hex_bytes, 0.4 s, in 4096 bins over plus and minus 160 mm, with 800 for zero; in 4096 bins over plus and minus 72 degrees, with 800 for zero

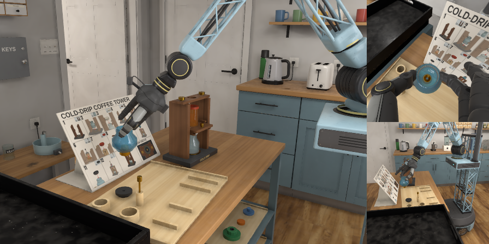R -190 329 1064, -64 77 -3, -4 0 100, 48, tips 0 -37 175, 30 95 176, 0 35 178, -30 95 176. Camera 1358, 0 28 96, 100 -1 0

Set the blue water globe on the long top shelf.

803BDB525786805884C76800800800800800800800800800800800800
